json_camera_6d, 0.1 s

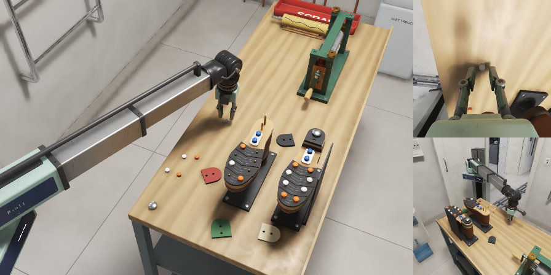R 71 -84 1623, 1 65 76, 96 20 -19, 29. Base. Camera 1210, -1 -66 -75
{"arm": {"position": [0.071, -0.084, 1.623], "rotation": [0.274, -0.731, 0.625, 0.962, 0.199, -0.189], "gripper": 0.029}, "base": [0.000, 0.000, 0.000]}

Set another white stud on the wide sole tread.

{"arm": {"position": [0.070, -0.070, 1.638], "rotation": [0.274, -0.731, 0.626, 0.962, 0.199, -0.189], "gripper": 0.029}, "base": [0.000, 0.000, 0.000]}
